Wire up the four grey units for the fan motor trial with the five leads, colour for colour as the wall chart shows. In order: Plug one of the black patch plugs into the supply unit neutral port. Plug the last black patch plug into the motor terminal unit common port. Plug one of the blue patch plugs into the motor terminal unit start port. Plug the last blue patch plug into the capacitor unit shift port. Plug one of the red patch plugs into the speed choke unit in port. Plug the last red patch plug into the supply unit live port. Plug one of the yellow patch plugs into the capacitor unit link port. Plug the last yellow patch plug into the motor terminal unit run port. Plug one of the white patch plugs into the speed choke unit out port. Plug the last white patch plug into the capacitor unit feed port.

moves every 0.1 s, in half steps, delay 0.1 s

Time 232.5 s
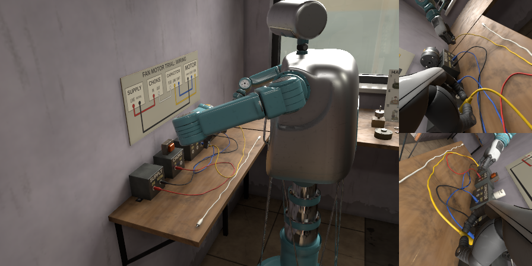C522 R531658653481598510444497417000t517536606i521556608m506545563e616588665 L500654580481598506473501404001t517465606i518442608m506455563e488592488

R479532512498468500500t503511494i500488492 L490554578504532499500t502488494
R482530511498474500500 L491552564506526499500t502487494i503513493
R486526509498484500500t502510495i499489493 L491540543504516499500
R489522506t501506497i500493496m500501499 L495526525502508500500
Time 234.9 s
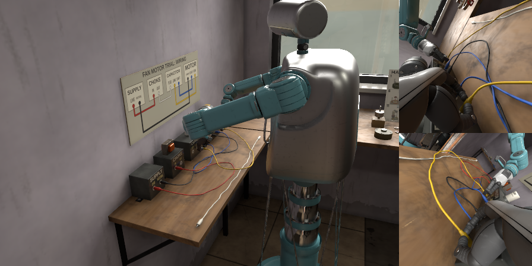C522 R522667658483598502464495407001t519535606i519556608m506545563e598596661 L494667600478596517451504413001t518465607i519443608m506455563e494598505

R489500506t503525483i506477482m500499500 L485500503t503474481i506523481
R486498507t503525483i506476481 L481498504t503473480i506524481
R486496507 L483498503m500500499
R486496507 L481498502
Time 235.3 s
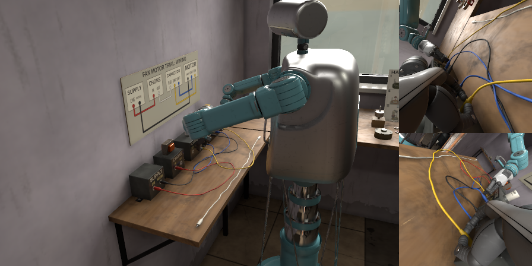C522 R521668659483599502464495407000t519537606i519556608m506545563e596597660 L493667601478596517450504413001t519465607i519443607m506455564e494598506

R486496509500500502500 L479500502
R484496509 L479500502
R484494509 L477500502
R486496509 L475500501
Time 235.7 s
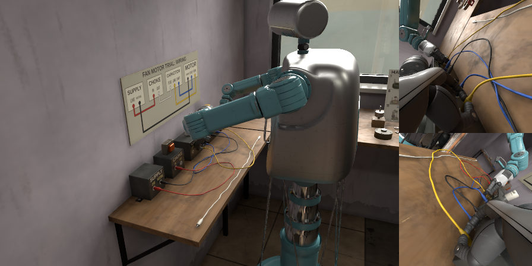C522 R520667659482598501465495407000t520537606i519557608m506544563e595597659 L492666601478596517450504414000t521464607i519443608m506455562e495598507

R486496509 L473500501
R486494509 L480500500
R484494509 L480498500t498475481i506525479
hold
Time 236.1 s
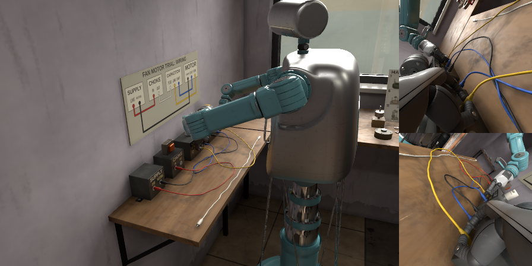C522 R520668659483599501465495406000t520537606i519557608m506544563e594597659 L491667602478596517450504414000t522463607i518443609m506455562e495599507

R486494509 L482498500
R491496506 L490500498
R498498502 L500500498
R498498502 L500500498
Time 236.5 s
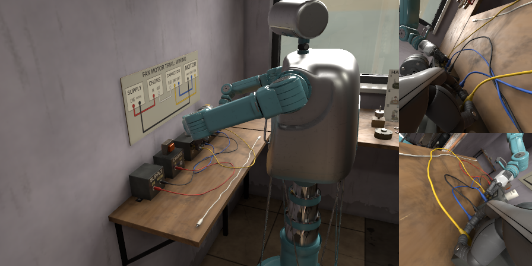C522 R520668659482598501465495406000t520537606i519557608m506544563e595597660 L491667602478596517450504413000t522463607i518442609m506455562e495598507

R498498502 L500500498
hold
Lt499476481i506526478
hold
Rt500513492i503486491 Lt498487491i503515490
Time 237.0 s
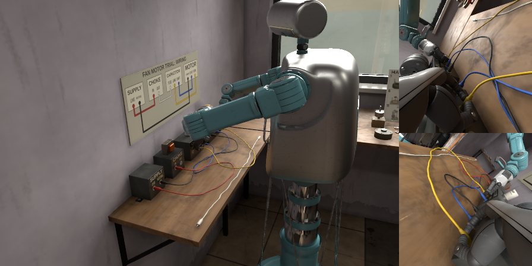C522 R520668659482598501465495407000t520537606i518557608m506544563e595597660 L491667602478596517451504413000t521463607i518443609m506455562e495598507

R500500502t501500500i500499500 L498500498t500499500i500501500
R500494500t500499500i500501500 L501496496t500501500i500499500e494490499
R504488501t500498500i500502500 L503486495t500502500i499498500
R511474496t500498499i500502499 L509472484t500503500i499498499
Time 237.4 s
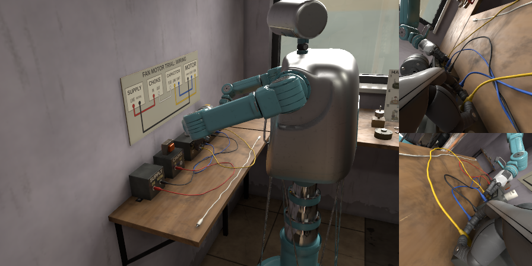C522 R520667659482598501465495407001t520535606i518558609m506544563e596597660 L491666601478596517451504413000t521464607i518441610m506455562e494598506

R525460489t500497500i500502500 L517460465t500504500i499497499
R545456481t499497501i499504500m500499504 L524456440t499505500i500496499m500501504
R568458475t498498501m500500506e580460520 L527462416t498503499m500501506
R573470472502508498500t498498500m500500506e584456517 L523474398t498502500m500499507
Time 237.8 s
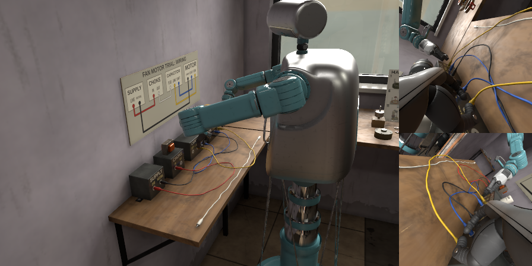C522 R527659656482598502464495407005t520533606i518561608m506544565e608590664 L495658592477596517451504413006t520468607i518438608m506456564e488591493

R562484476505520497500m500500506 L512484390t498500500i500500499m500500506
R545494481507530497500t499499500m500500505 L500492388498496500500m500500506
R531498486509534498500m500499504 L491500392498488500500t499500500i500501500
R527500489509536498500m500500502 L489504402498476500500
